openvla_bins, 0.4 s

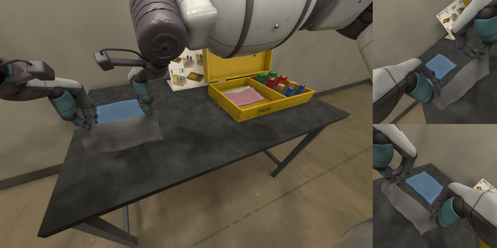R -126 -50 422, 1 75 66, -56 -54 63, 0, tips 24 49 152, 29 68 154, 8 62 155. L -295 -3 371, 0 74 67, 18 66 -73, 0, tips 26 -51 152, 38 -67 155, 6 -63 153. Base. Head -22 42. Camera 432, 0 -74 -67

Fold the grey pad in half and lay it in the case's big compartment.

162 101 135 128 128 128 0 128 128 128 128 128 128 128 128 128 162 101 135 128 128 128 0 128 128 128 128 128 128 128 128 128 128 128 128 128 128
